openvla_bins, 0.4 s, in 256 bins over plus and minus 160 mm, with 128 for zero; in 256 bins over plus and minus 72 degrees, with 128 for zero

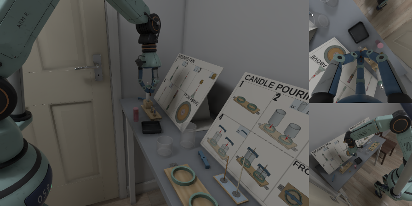R -16 -56 793, 3 97 25, -59 -19 79, 1, tips 0 -8 146, 9 5 146, -6 3 146. Base. Camera 1230, 1 -93 -38

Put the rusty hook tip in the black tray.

131 188 115 118 145 127 1 128 128 128 128 128 128 128 128 128 128 128 128
